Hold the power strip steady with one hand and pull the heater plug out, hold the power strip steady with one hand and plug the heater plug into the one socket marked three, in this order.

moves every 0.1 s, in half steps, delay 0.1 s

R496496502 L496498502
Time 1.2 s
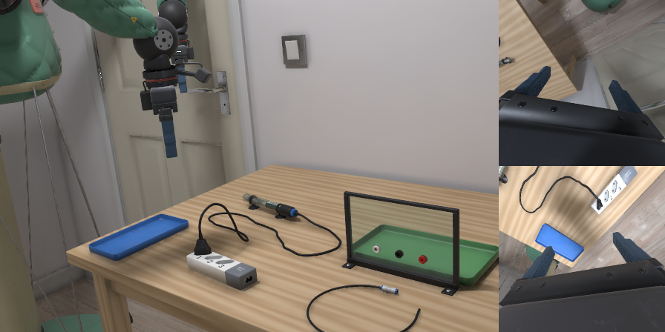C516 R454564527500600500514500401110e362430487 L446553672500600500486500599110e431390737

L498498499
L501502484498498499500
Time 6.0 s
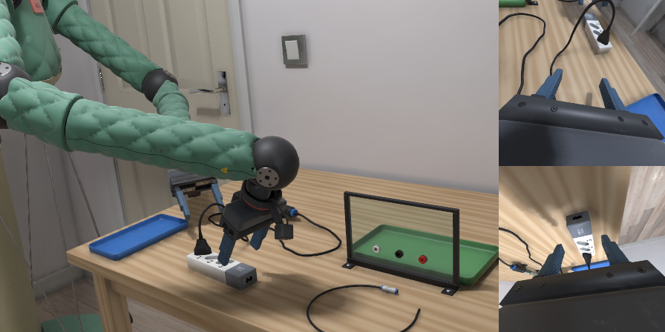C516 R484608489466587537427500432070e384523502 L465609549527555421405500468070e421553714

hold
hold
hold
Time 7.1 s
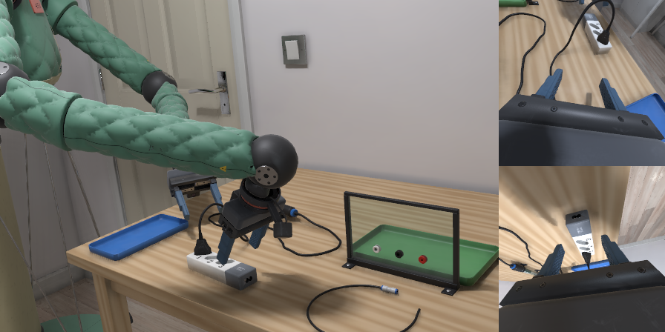C516 R484607489466587536427500432070e384523502 L464608549527555421405500468070e420554715

R493518503
R491534506
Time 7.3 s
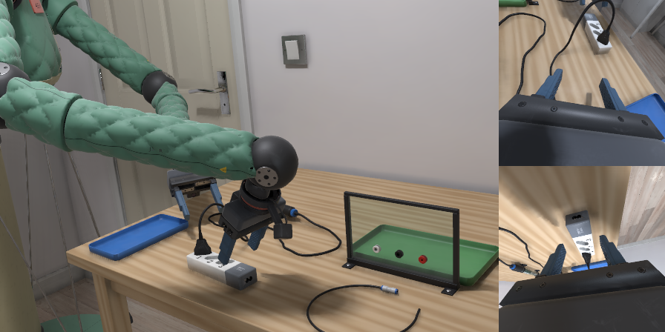C516 R483608489466587537427500432061e384523502 L464608549527555421405500468070e420554715

R490546508
R491546506
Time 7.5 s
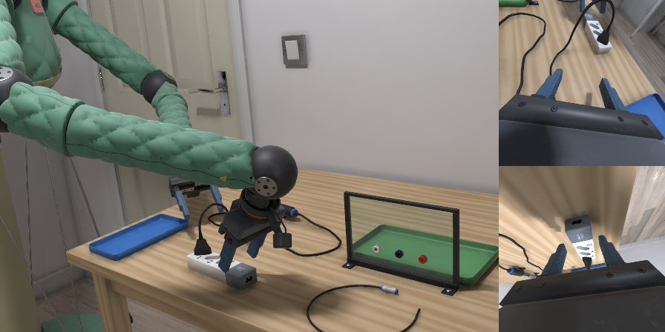C516 R483613490466586537427500432061e384525503 L464608549527555421405500468070e420554715

R494534506
R495520504
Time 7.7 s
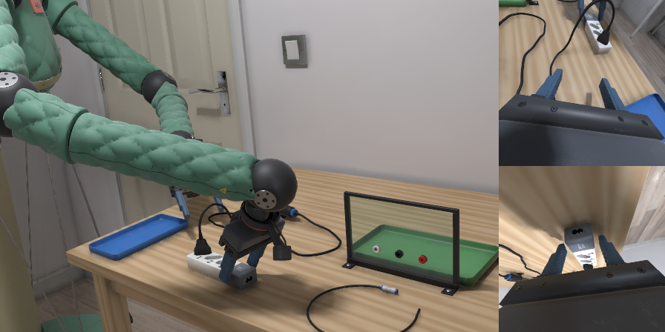C516 R482618490466586537427500432061e385528505 L464608549527555421405500468070e420554715

hold
R494498501
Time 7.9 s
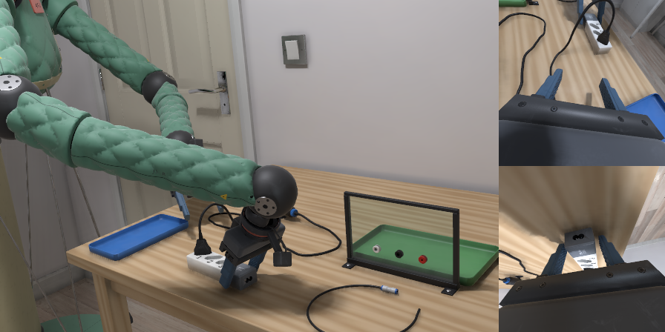C516 R482620490466586537427500432061e386529506 L464608549527555421405500468070e420554715

hold
hold
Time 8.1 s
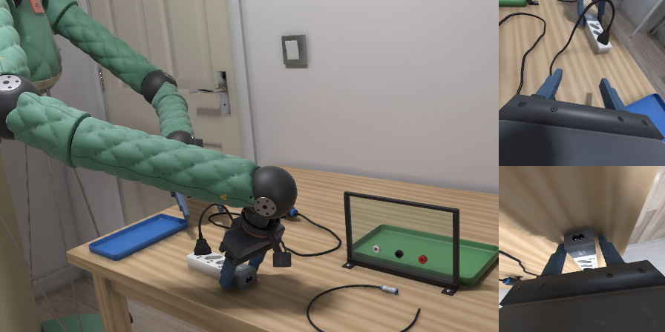C516 R482620490466586537427500432061e385529506 L464608549527555421405500468070e420554715

R497496501498500499460
R496496502500500500460
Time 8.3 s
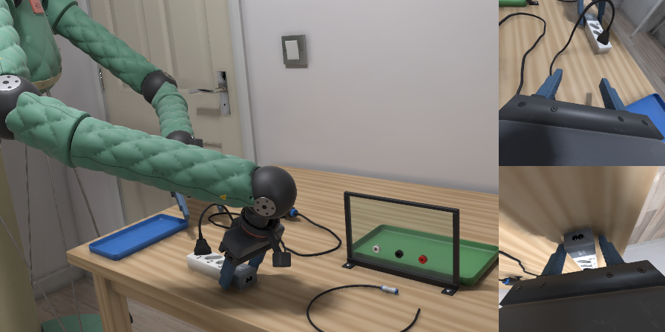C516 R482620490466587536427500432061e385529506 L464608549527555421405500468070e420554715

R496496502500500500460
R496494502500500500490
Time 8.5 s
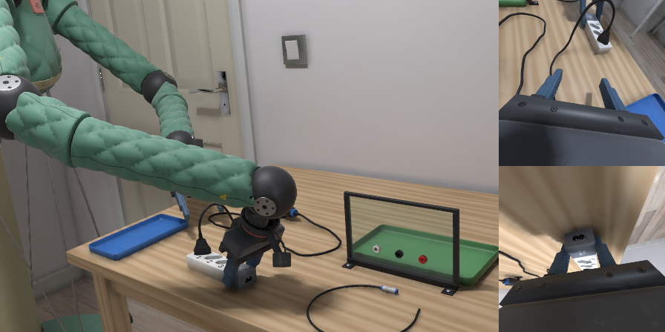C516 R482620490466587536427500432045e385529506 L464608549527555421405500468070e420554715

R496496507500502500490
R495496516500506500490
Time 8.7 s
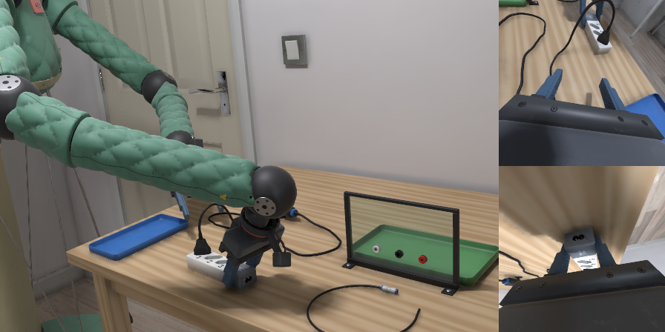C516 R482620491466587536427500432045e385529506 L464608549527555421405500468070e420554715

R489496528500512500500e499506504
R484496542500518500500
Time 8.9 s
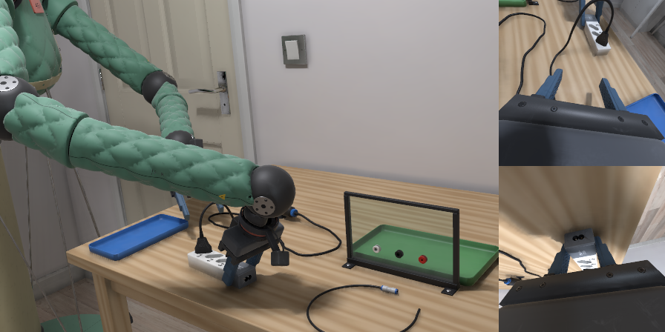C516 R482620493467587537425500434045e384529506 L464608549527555421405500468070e420554715

R482494553500522500500
R481496559501524498500
